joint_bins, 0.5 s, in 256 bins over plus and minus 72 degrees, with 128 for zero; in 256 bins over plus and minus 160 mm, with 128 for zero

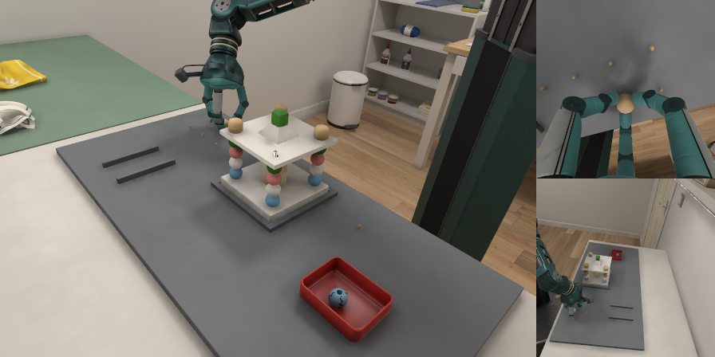R joints 7 32 36 42 -73 76, 526 18 38, 0 0 -100, -13 -99 0, 21, tips 0 -20 151, 16 9 151, -16 9 151. Torso joints 836. Base. Camera 425 835 429, -1 -83 -56, -100 -2 5

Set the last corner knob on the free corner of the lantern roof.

120 116 174 124 96 142 11 128 129 127 127 128 127 128 128 128 128 128 128 128
